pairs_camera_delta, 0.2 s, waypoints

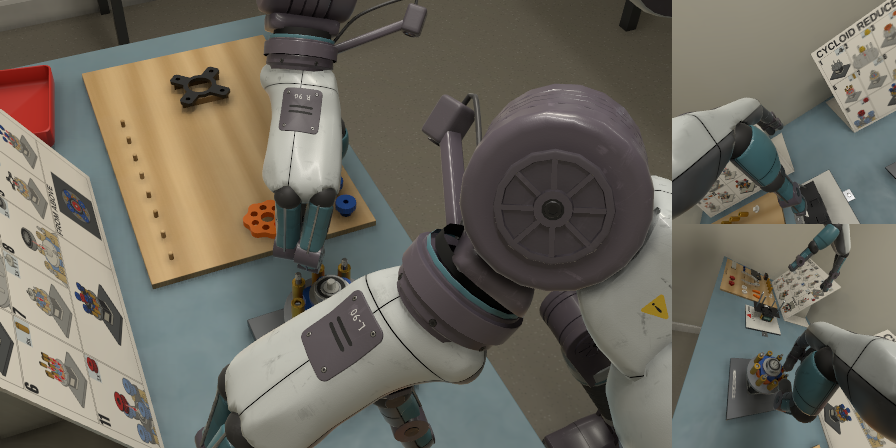R -22 21 829, -1 75 66, -14 66 -74, 6, tips 24 39 133, 27 77 135, 9 54 93. L -15 152 539, -1 70 71, 93 -26 27, 119, tips 22 14 152, 30 -130 154, 6 -130 154. Camera 1538, 1 -70 -72

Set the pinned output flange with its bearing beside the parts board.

R: position x=+9 y=+16 z=-14 rotation rx=-0.4 ry=-0.8 rz=-0.2 grip=+1 thumb thumb_x=+0 thumb_y=+1 thumb_z=-1 index index_x=+0 index_y=+1 index_z=+0 middle middle_x=+0 middle_y=+0 middle_z=+1 | L: position x=+0 y=+0 z=+0
